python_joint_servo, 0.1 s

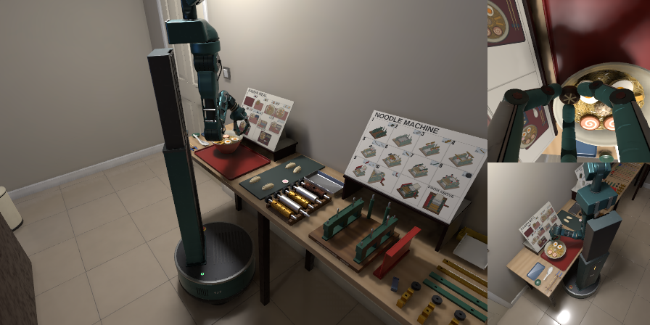R joints -74 -8 129 -44 -102 -117, 235 228 142, 9 7 -99, -99 10 -8, 26, tips 0 -20 152, 20 11 152, -19 11 152. Torso joints 787. Base. Camera 97 -1342 836, 8 86 -50, 99 -12 -5
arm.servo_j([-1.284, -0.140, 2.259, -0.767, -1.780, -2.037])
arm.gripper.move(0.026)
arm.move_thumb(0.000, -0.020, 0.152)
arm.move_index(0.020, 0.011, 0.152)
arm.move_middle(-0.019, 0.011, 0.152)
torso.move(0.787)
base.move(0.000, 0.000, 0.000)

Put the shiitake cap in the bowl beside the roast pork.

arm.servo_j([-1.420, -0.049, 2.172, -0.791, -1.828, -1.978])
arm.gripper.move(0.011)
arm.move_thumb(0.000, -0.018, 0.152)
arm.move_index(0.017, 0.009, 0.151)
arm.move_middle(-0.015, 0.009, 0.150)
